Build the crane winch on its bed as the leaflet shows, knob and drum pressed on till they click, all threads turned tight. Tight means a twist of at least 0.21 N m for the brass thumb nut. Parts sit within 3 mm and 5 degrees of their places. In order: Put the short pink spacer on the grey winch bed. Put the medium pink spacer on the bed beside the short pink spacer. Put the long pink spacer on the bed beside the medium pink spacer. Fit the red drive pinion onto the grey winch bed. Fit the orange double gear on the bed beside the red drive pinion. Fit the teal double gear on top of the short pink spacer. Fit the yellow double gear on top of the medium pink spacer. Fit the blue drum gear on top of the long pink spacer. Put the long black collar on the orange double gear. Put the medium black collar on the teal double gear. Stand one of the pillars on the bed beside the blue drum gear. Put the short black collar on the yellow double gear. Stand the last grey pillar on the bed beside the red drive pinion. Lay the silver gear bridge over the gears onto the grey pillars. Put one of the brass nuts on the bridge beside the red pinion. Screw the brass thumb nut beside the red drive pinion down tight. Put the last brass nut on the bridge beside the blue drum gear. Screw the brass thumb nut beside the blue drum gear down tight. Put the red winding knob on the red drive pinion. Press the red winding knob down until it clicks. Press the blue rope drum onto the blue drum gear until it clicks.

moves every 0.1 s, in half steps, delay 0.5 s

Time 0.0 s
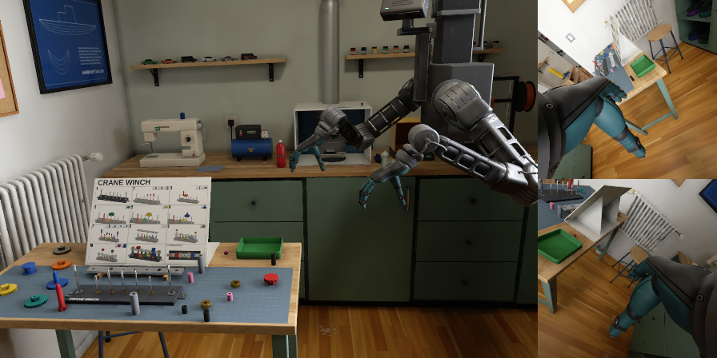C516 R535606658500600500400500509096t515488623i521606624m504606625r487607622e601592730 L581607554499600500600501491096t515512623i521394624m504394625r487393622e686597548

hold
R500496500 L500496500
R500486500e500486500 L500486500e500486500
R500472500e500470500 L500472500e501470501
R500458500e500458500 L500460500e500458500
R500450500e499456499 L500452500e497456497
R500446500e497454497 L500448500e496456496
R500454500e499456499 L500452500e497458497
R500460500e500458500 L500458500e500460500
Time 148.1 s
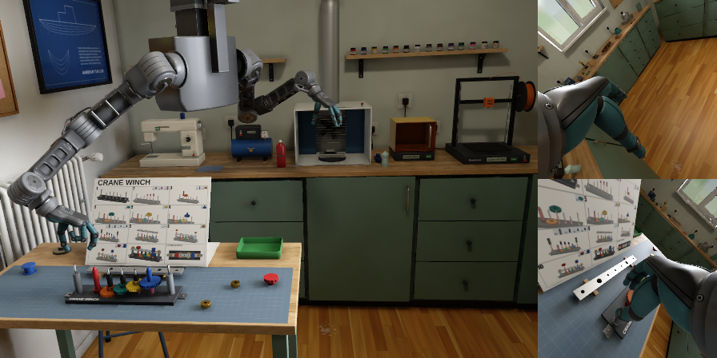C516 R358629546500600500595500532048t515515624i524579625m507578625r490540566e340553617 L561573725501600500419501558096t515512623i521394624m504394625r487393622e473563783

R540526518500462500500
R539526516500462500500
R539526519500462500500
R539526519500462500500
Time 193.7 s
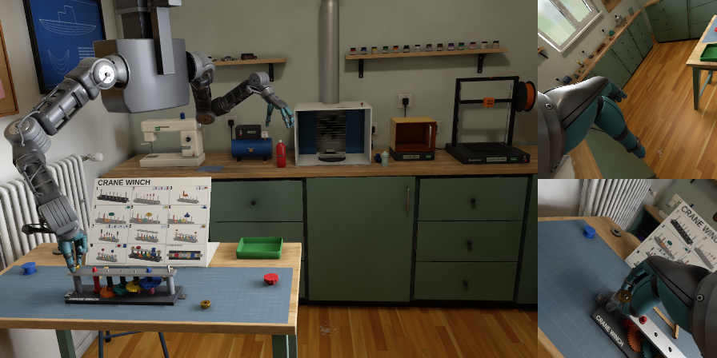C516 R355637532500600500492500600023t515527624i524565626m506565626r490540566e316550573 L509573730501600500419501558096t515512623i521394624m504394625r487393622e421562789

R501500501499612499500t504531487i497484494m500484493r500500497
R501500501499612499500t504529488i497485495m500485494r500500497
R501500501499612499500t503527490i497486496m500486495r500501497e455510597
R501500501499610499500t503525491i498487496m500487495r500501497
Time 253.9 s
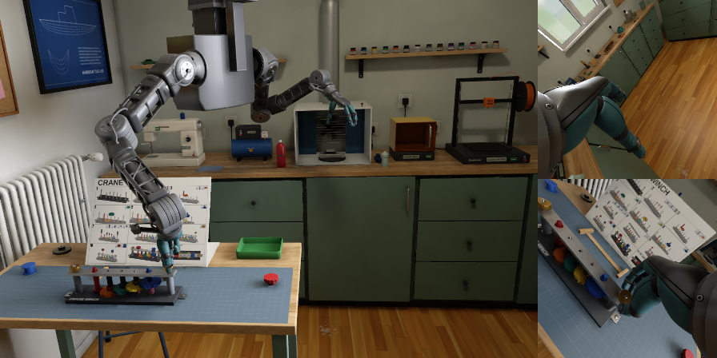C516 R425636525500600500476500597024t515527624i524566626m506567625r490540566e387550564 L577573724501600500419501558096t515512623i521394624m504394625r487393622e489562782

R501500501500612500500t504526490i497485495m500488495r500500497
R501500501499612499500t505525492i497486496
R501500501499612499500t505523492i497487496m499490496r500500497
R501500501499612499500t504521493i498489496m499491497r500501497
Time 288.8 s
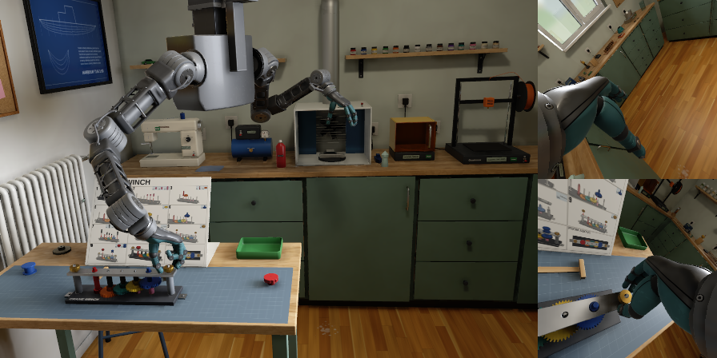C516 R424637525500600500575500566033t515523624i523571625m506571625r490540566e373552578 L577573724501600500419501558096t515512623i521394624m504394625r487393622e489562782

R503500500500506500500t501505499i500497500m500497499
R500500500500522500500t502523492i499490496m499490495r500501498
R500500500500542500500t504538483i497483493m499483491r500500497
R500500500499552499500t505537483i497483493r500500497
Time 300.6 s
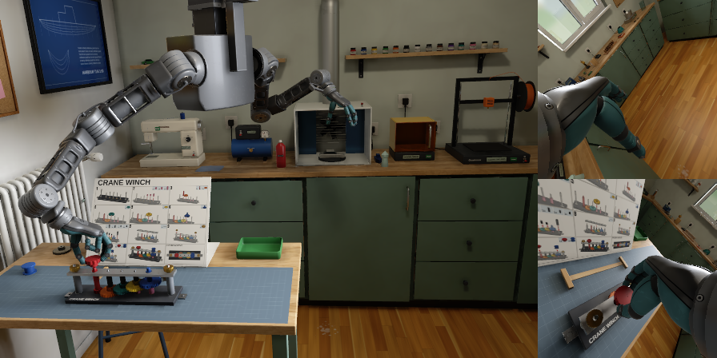C516 R369631531500600500591500541037t516521624i524573625m507573625r490543556e358547596 L577573724501600500419501558096t515512623i521394624m504394625r487393622e489562782

R500512500t501514498i499493499m500494498
R501514501t501515497
R501512501i499492499m499493498
R501506499t501514497m499494498
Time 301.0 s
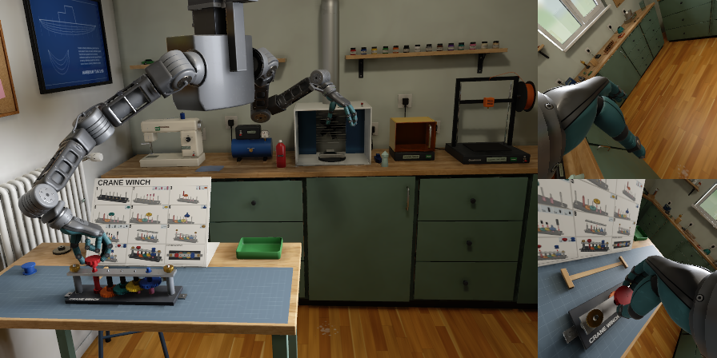C516 R369631531500600500591500541037t516521624i524574625m507573625r490543556e358547596 L577573724501600500419501558096t515512623i521394624m504394625r487393622e489562782

Rt501513498i499493499m500494499
Rt500512498i499494499m500495499
Rt500511498
Rt500508499i499496499m500496499
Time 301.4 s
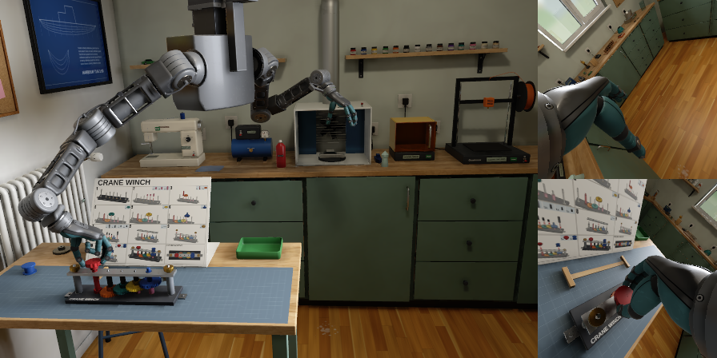C516 R369634531500600501591499542037t516521624i524574625m506573625r490543556e359548595 L577573724501600500419501558096t515512623i521394624m504394625r487393622e489562782

Rt500503500i500499500m500499500
Rt500499500i500501500m500501500
Rt500497500i500503500m500503500
Rt500496500i500505500m500505500
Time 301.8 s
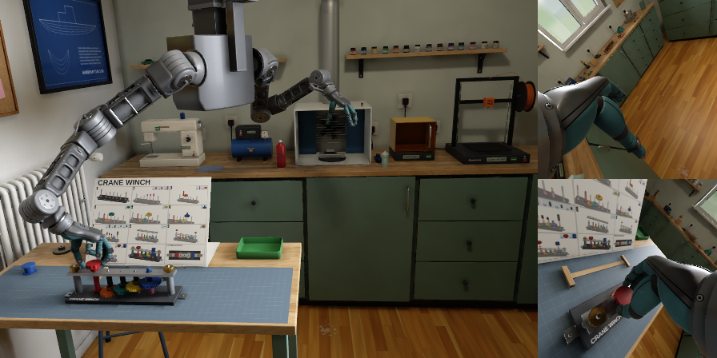C516 R369634531500600501591499542037t516521624i524574626m506573625r490543556e359548595 L577573724501600500419501558096t515512623i521394624m504394625r487393622e489562782

hold
Ri500501500m500502500r500499504
Rr500498506
Rr500498507
R500496500r500499505
R500492500499500501500m501500500r500500504
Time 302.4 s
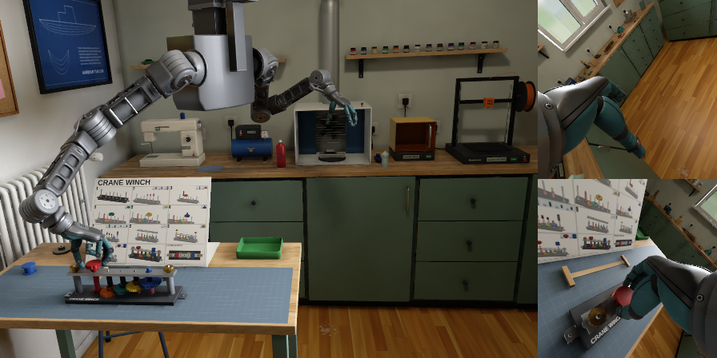C516 R369634531500600501591499542045t515517625i524578626m506577625r490543556e359549595 L577573724501600500419501558096t515512623i521394624m504394625r487393622e489562782

R499482501
R499474501
R500482500
hold
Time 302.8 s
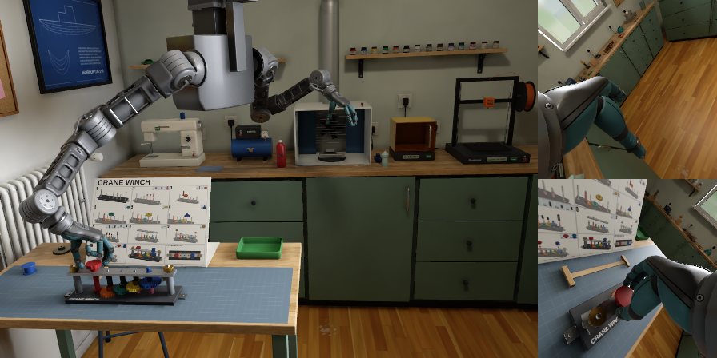C516 R369634531500600501591499542047t515516625i524578626m506578625r490540562e359548595 L577573724501600500419501558096t515512623i521394624m504394625r487393622e489562782

hold
R500500500
hold
hold
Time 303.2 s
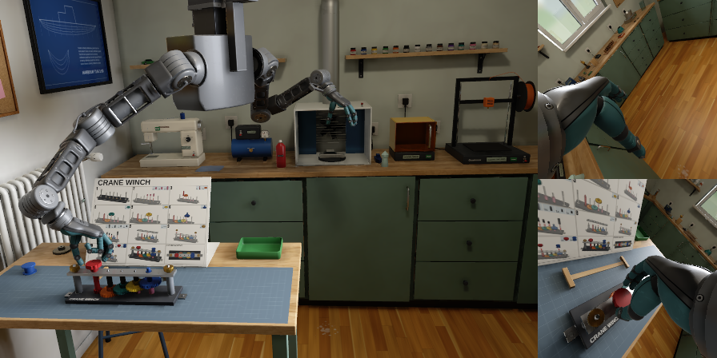C516 R369630531500600500591500542047t515516625i524578626m507578625r490541565e358547597 L577573724501600500419501558096t515512623i521394624m504394625r487393622e489562782

Rt500512500i500488500m500488500
hold
Rt500512500i500487500m500487500
Rt500504499i500497499m500498499
Rt500511497i499494498m499495498r500500498
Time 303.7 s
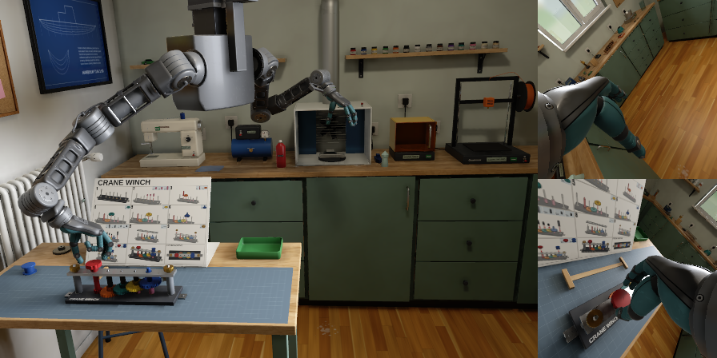C516 R369630531500600500591500542046t515517625i524578626m507578625r490541565e358547597 L577573724501600500419501558096t515512623i521394624m504394625r487393622e489562782

Rt500502499i500498499m500498499r500500501
Rt500508498i500494499m500494499r500500499
Rt501512496i499493499m500493498r500500497
Rt500497501i500501501m500501501r500500501
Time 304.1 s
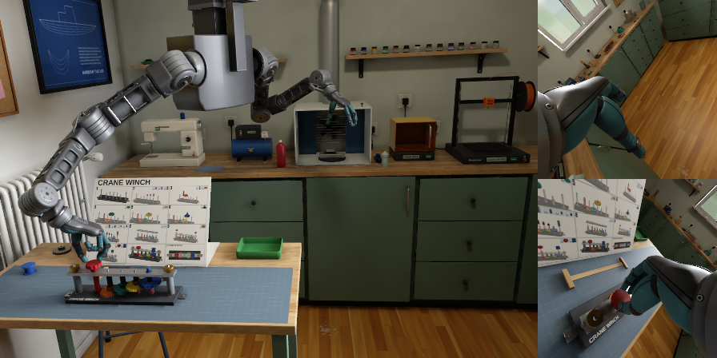C516 R369630531500600500591500542020t515530624i524564625m507565625r490541565e358547597 L577573724501600500419501558096t515512623i521394624m504394625r487393622e489562782

Rt500499501i500502501m500500501r500500501
Rt499491503i501505501m500504502r500500503
hold
hold
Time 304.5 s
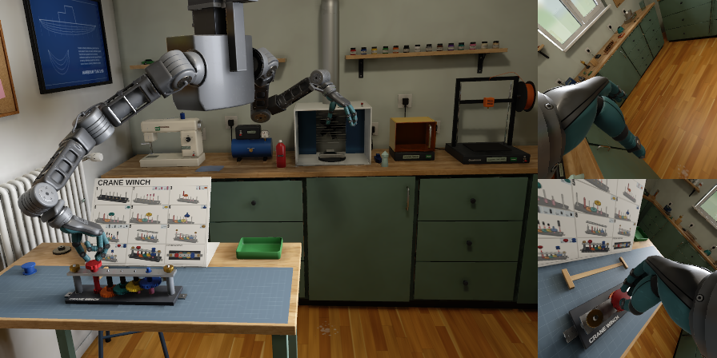C516 R369630531500600500591500542001t516541621i523557624m506558623r490541563e358547597 L577573724501600500419501558096t515512623i521394624m504394625r487393622e489562782

hold
R500502500
R500504500
R500504500
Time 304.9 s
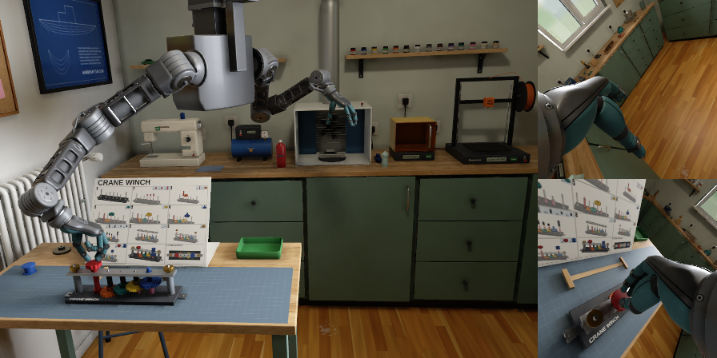C516 R369630531500600500591500542013t515533624i524562625m506561625r490541566e358547597 L577573724501600500419501558096t515512623i521394624m504394625r487393622e489562782

R500504500
R499508499
R497512500
R497516500
R496522501t500499500
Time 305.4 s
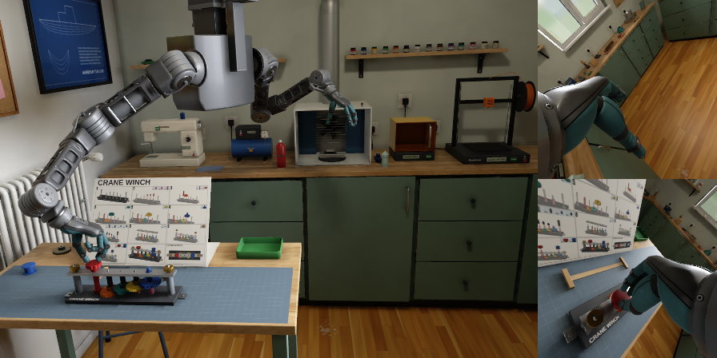C516 R369631531500600500591500542015t515532624i524562625m506562625r490541566e358547596 L577573724501600500419501558096t515512623i521394624m504394625r487393622e489562782

R496524501i500499501
Rt499498501
Rt499499500i499500500
Rt500504499i499498499m500497499r500500499
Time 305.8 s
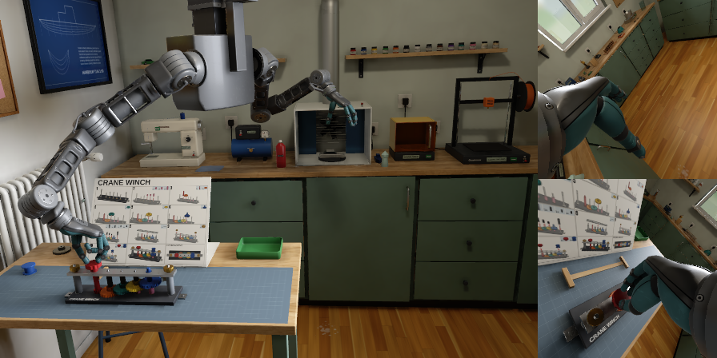C516 R369631530500600500591500542015t515532624i524563625m506562625r490541566e358547596 L577573724501600500419501558096t515512623i521394624m504394625r487393622e489562782

Rt500509498i498495499m500495499r500500497
R501516504t500506499i499496500m500497499
R504506507t499495500i499503500m500508500r500500499
R503496506t499479502i500513501m500518501r500500502
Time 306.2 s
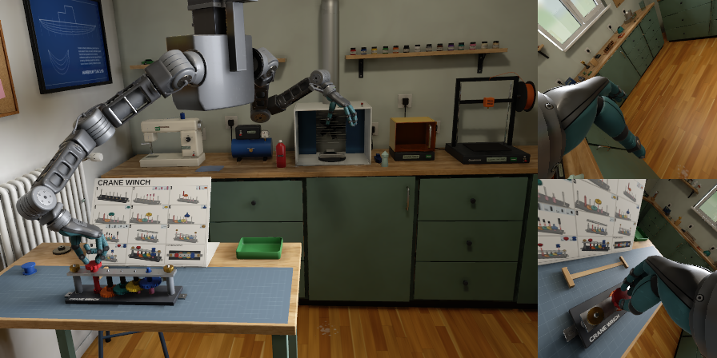C516 R369632530501600501591499542015t516533624i525564625m506562625r490541566e359548595 L577573724501600500419501558096t515512623i521394624m504394625r487393622e489562782

R501490501499502501500t499477501i501516500m500519501
R501488499t500483501i500512500
Rt500492500i500505500
Rt500498500m500501500
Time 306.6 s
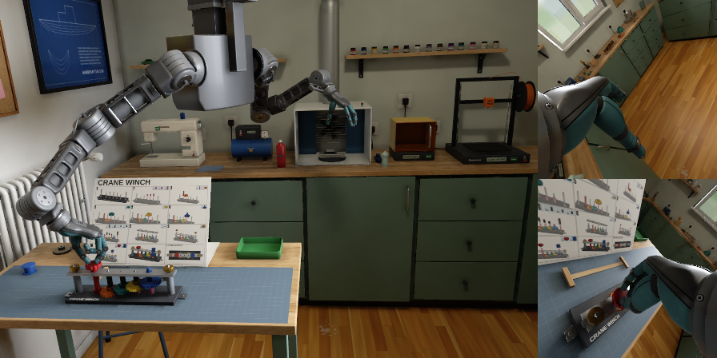C516 R369632530501600501591499542007t516539623i524563625m506559624r490541564e359548595 L577573724501600500419501558096t515512623i521394624m504394625r487393622e489563782

hold
R500508500
R500518500
R500524500
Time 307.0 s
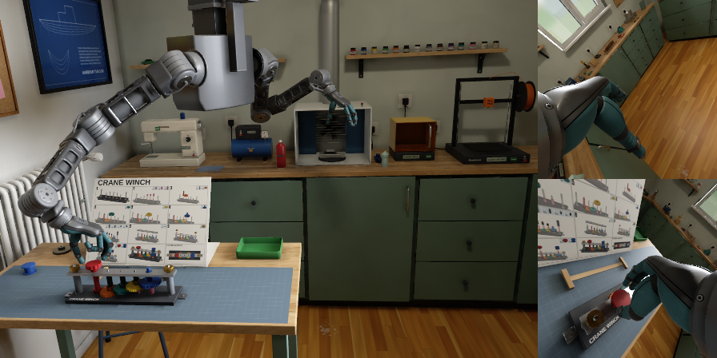C516 R369630531500600500591500541050t515514624i524579625m506579625r490541566e358547597 L577573724501600500419501558096t515512623i521394624m504394625r487393622e489563782

R500520500
R500512500
R500506500
hold
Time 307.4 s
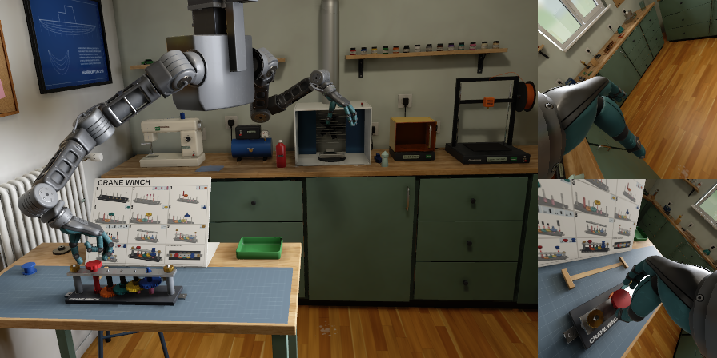C516 R369632531500600500591500541050t515514624i524580625m506580625r490541566e358548596 L577573724501600500419501558096t515512623i521394624m504394625r487393622e489562782

hold
hold
Rt500506500i500495500m500495500
hold
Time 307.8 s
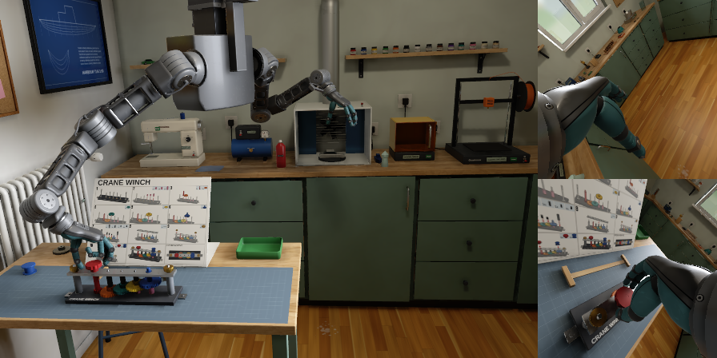C516 R369635531500600500591500541050t515514624i524580625m506580625r490541566e360549595 L577573724501600500419501558096t515512623i521394624m504394625r487393622e489562782

Ri500495500m500495500
Rt500501500i500499500m500499500
Rt501509499i499496499m500496499r500500499
Rt501517497i499492499m500492498r500500497
Rt502521495i499490498m500490497
Rt501519495r500500497
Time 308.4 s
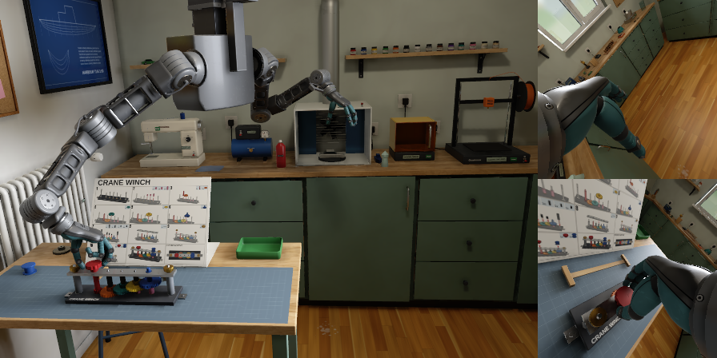C516 R369635531500600500591500541041t515519624i524574625m506575625r490541566e360549595 L577573724501600500419501558096t515512623i521394624m504394625r487393622e489562782

Rt501520495i499489498m500489497r500500497
Rt501518496i499490498
R500498500t501517496m499490497r500500497
R500496500t501516497i498492499m499491498
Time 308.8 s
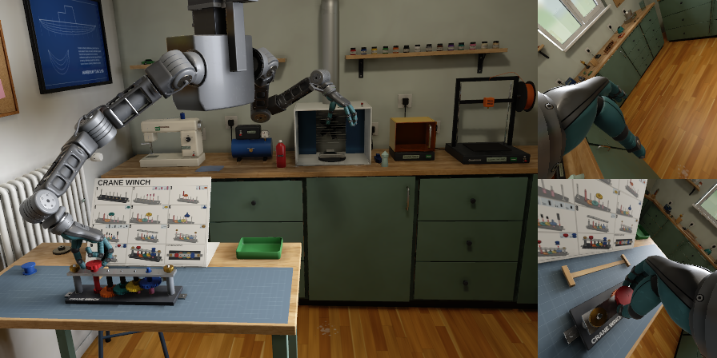C516 R369635531500600500591500541036t515522624i524573625m506574625r490541563e360549595 L577573724501600500419501558096t515512623i521394624m504394625r487393622e489562782

R500496500t501514497m500492498r500501497
R500494500t501513498i499493499m500493499
R500494500t501511498i500494499m500494499r500501498
Rt500510498i500495499m500495499r500501499
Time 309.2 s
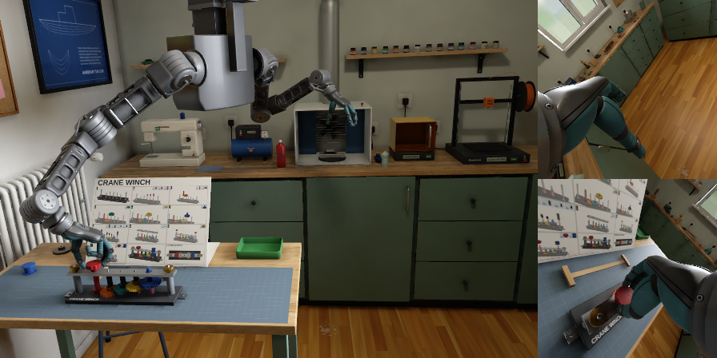C516 R369635531500600500591500541036t515522624i524573625m506574625r490541560e360549595 L577573724501600500419501558096t515512623i521394624m504394625r487393622e489562782

Rt500508498i499496499
Rt500506499i499497499m500496499
Rr500500501
Rt501510498i499496499m500495498
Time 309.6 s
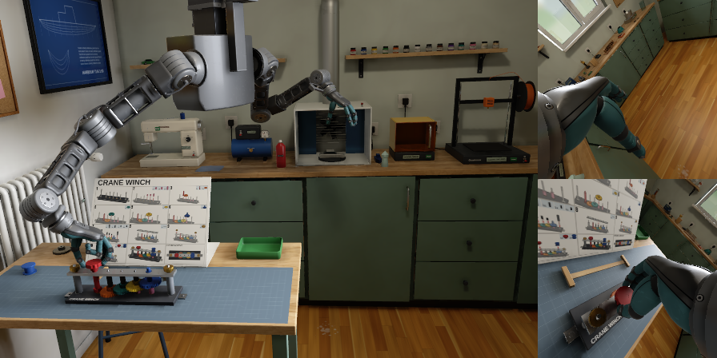C516 R369633531500600500591500542037t515521624i524573626m506574626r490542557e359549596 L577573724501600500419501558096t515512623i521394624m504394625r487393622e489562782

Rt501514497i499494499m500494498
Rt501516497i499493499m500493498r500501499
R499500499t501517497i499492499m500492498
hold
Rt501515497
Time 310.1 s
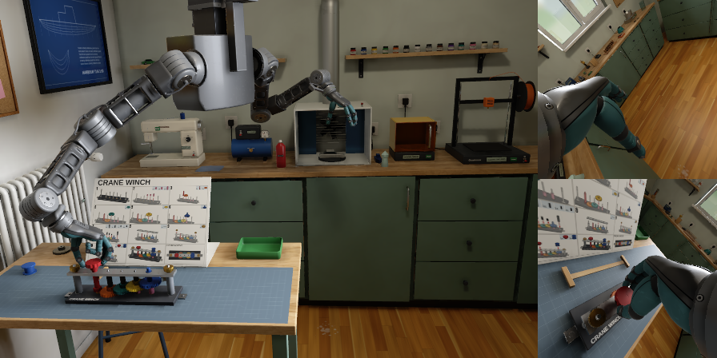C516 R369634531500600500591500541038t515520624i524573625m506573625r490542557e359549596 L577573724501600500419501558096t515512623i521394624m504394625r487393622e489562782

Rt500513497i499494499m500493498
Rt500509498i500495499m500495499
R500504500t500508498i500496499
R500508500t500508499m500496499
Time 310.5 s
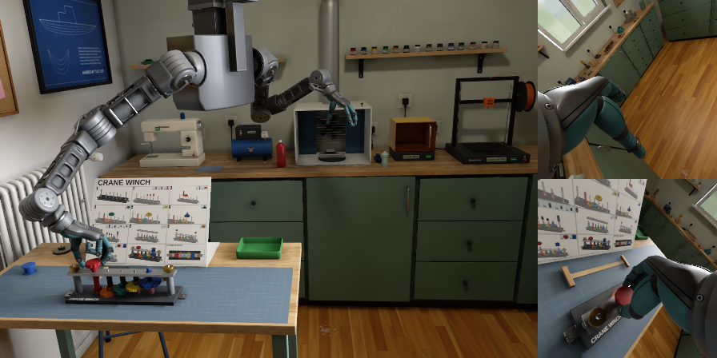C516 R369634531500600500591500541037t515521624i524573625m506573625r490543556e359549596 L577573724501600500419501558096t515512623i521394624m504394625r487393622e489562782

R500508500t500510499m500495499
R500504500t500513497i499494499m500494498
R500502500m500493498
Rt501512497m500494498
Rt501512498
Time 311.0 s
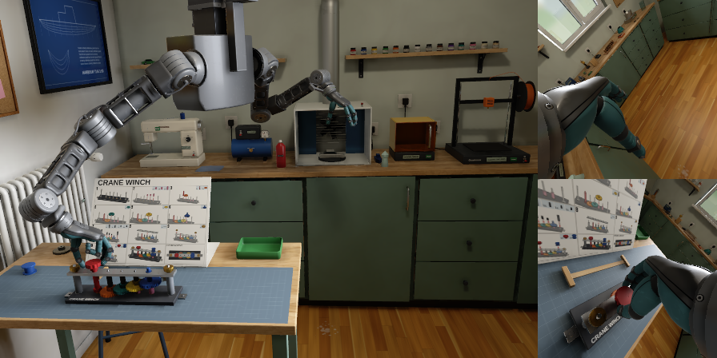C516 R369634531500600500591500541037t515521624i524573625m506574625r490543556e359549595 L577573724501600500419501558096t515512623i521394624m504394625r487393622e489562782

Rt501515497i499493499m500492498
Rt501512498i499494499m500494499
R500500500t500504500i500498500m500498500
R500498500t500499500i500501500m500501500
R500496500t500497500i500503500m500503500
R500492500t500495500i500505500m500505500
R500480500t500489500i500511500m500511500r500498504e490486504
R500472500t500491500i500509500m500508500r500499505
R500470500t501495500r500499505
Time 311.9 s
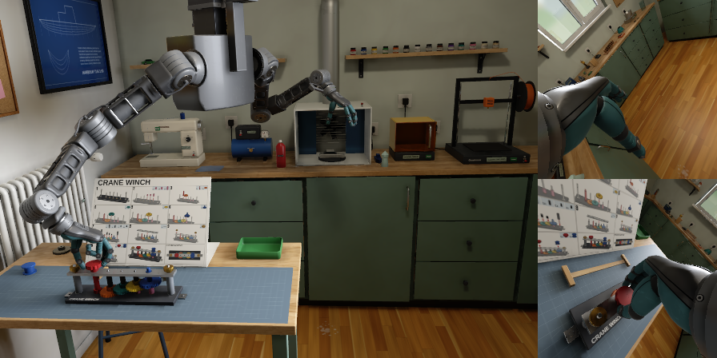C516 R369635531500600500591500541039t514520624i524573625m506574625r490543556e360549595 L577573724501600500419501558096t515512623i521394624m504394625r487393622e489562782

R500474500r500499505
R500484500r500499504
Rr500499503
Rr500499502
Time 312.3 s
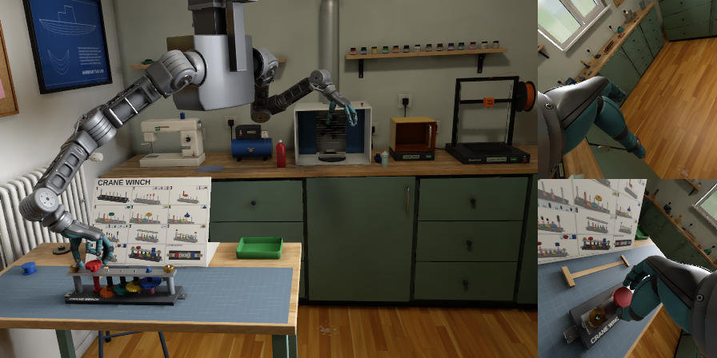C516 R369631531500600500591500542058t514511624i524583625m506584625r490542559e358547596 L577573724501600500419501558096t515512623i521394624m504394625r487393622e489562782

hold
B499499499
B492495490
B479489474
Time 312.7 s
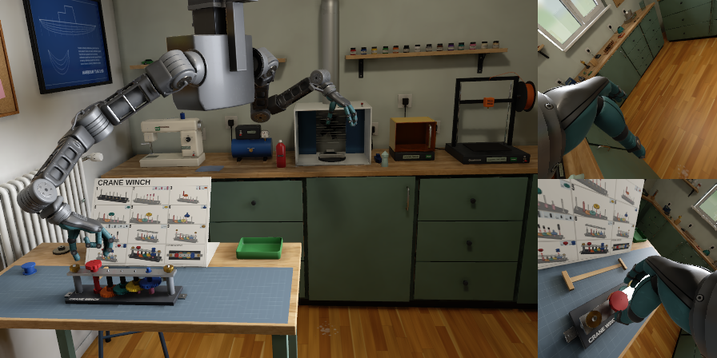C516 R369627531500600500591500541060t515509624i524585625m506585625r490541565e357546597 L577573724501600500419501558096t515512623i521394624m504394625r487393622e489562782

B466481457
B458473445
B455469439
B458470442
B466473451
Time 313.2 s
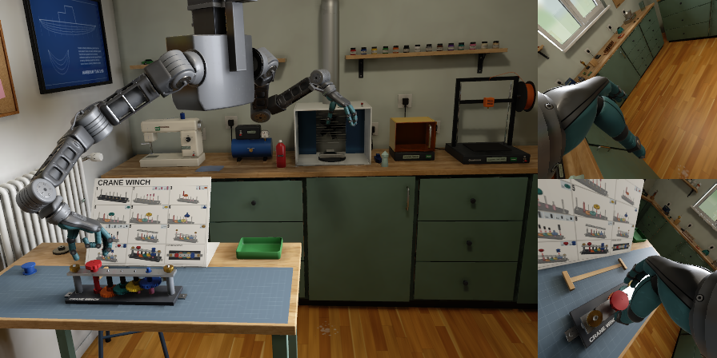C516 R365627532500600500592500540060t515509624i524585625m506585625r490540566e350545601 L576573721501600500420501560096t515512623i521394624m504394625r487393622e488562781

B478480467
B491491485
hold
hold
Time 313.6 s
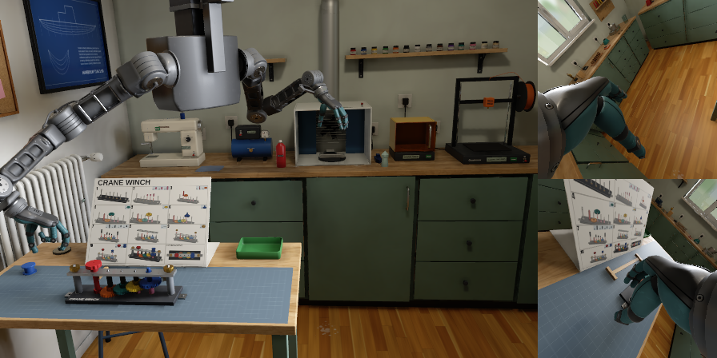C516 R314627553500600500598500522060t515509624i524585625m506585625r490540566e316546621 L557573700500600500432500573096t515512623i521394624m504394625r487393622e483562775

hold
hold
hold
hold
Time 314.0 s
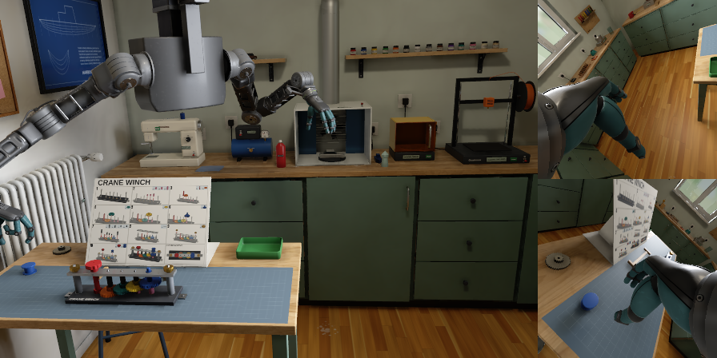C516 R299627561500600500599500516060t515509624i524585625m506585625r490540566e304546629 L550573693501600500437501577096t515512623i521394624m504394625r487393622e480562772

R498492504500504500500t500503500i499498500m500499500
R497490511500510500500t500510499i499495500m500495499r500500498
R493518522500512500500t500505500i500497500m500498500r500501500
R490550531500514500500t500498500i501500500r500500501
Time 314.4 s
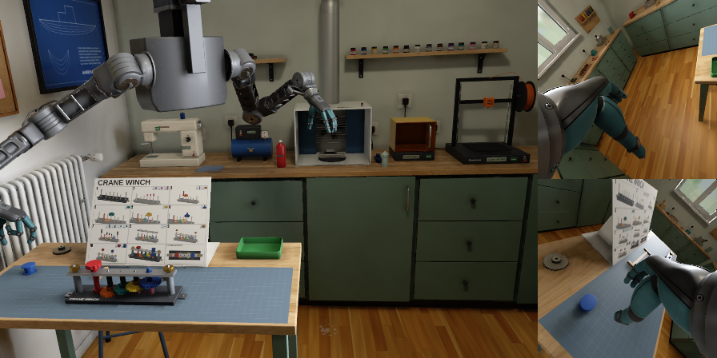C516 R299627561500600500599500516060t515509624i524585625m506585625r490540566e305546628 L551573693501600500437501577096t515512623i521394624m504394625r487393622e481562772

R490568536500516500500i500501500
R490570536500516500500i500501500
R490564531500516500500
R491554526500516500500
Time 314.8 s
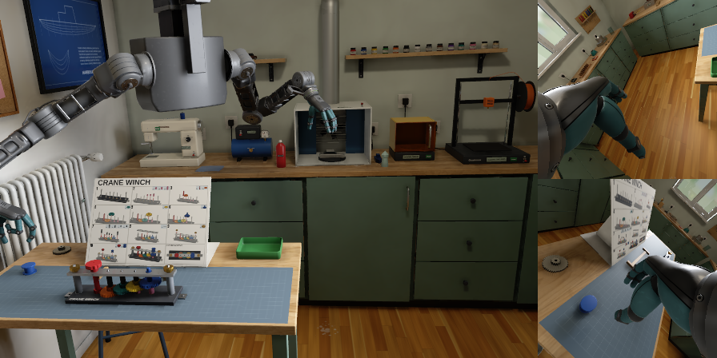C516 R298628563500600500599500511050t515516624i523581625m506581625r490540565e305546632 L551573693501600500437501577096t515512623i521394624m504394625r487393622e480562772

R495540518499514501500
R497526511499510501500
R499512501500506500500
R500504500
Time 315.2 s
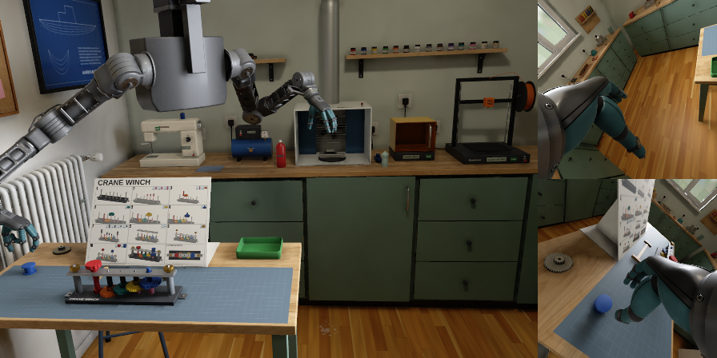C516 R296642571500600501600500499056t515512624i524582625m506582625r490540566e309552634 L551573693501600500437501577096t515512623i521394624m504394625r487393622e480562772

R500500500
hold
hold
hold
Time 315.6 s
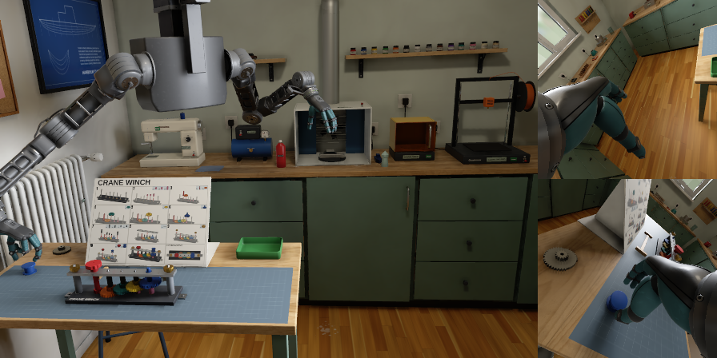C516 R295648573500600500600500491056t515511624i524582625m506582625r490540566e311555635 L551573693501600500437501577096t515512623i521394624m504394625r487393622e480562772

R501500499
hold
hold
hold
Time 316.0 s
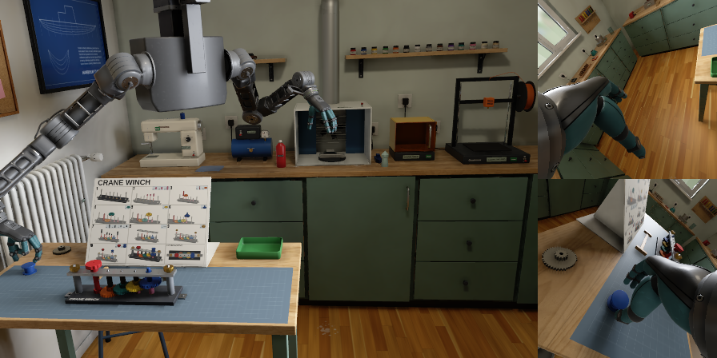C516 R296648573500600500600500491056t515511624i524582625m506582625r490540566e311555635 L551573693501600500437501577096t515512623i521394624m504394625r487393622e480562772

R500514500
R501528501
R503532500
R500526500
R500520500
R500516500
R499510501
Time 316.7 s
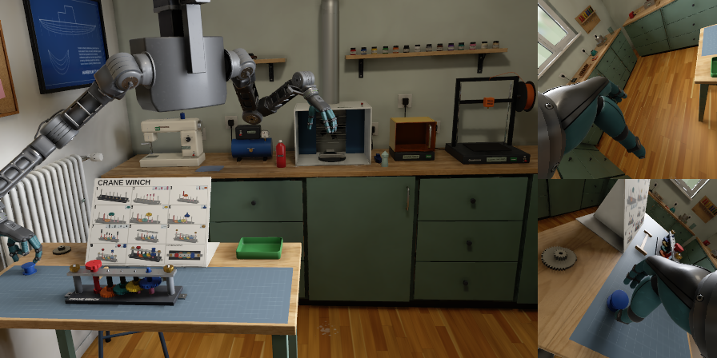C516 R296651573501600500600500490056t515511624i524582625m506582625r490540566e312556633 L551573693501600500437501577096t515512623i521394624m504394625r487393622e480562772

hold
hold
hold
Rt500512500i500488500m500488500
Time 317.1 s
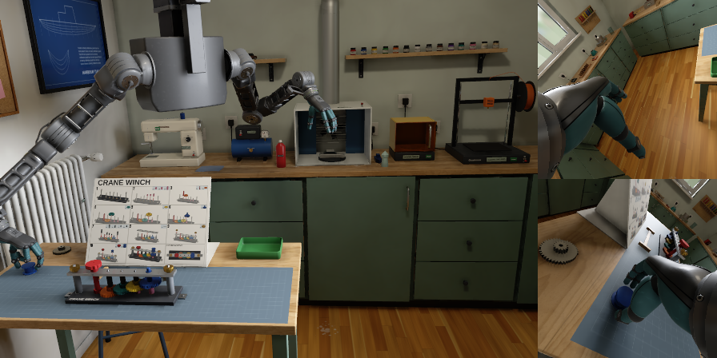C516 R296656573501600500600499491056t515511624i524582625m506582625r490540566e314558630 L551573693501600500437501577096t515512623i521394624m504394625r487393622e480562772

hold
Rt500512500i500488500m500488500
Rt500509500
Rt500502500i500495500m500495500
